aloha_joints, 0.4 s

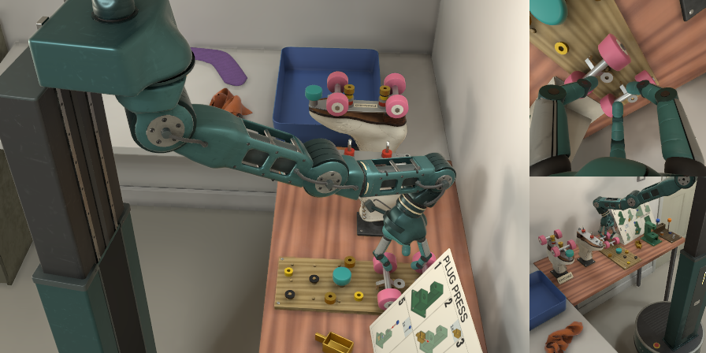R joints -29 51 30 -2 -113 -2, 518 240 103, 12 6 -99, 85 51 13, 43, tips 0 -42 153, 20 12 152, -20 12 153. Torso joints 751. Base. Camera 466 -884 1261, -18 75 -64, 98 22 -2
[-0.510, 0.887, 0.527, -0.030, -1.980, -0.032, 0.29, 0.000, -0.042, 0.153, 0.020, 0.012, 0.152, -0.020, 0.012, 0.153, 0.751, 0.000, 0.000, 0.000]

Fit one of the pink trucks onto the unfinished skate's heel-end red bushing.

[-0.539, 0.855, 0.594, -0.343, -1.980, -0.550, 0.29, 0.000, -0.042, 0.152, 0.021, 0.012, 0.152, -0.020, 0.012, 0.153, 0.751, 0.000, 0.000, 0.000]
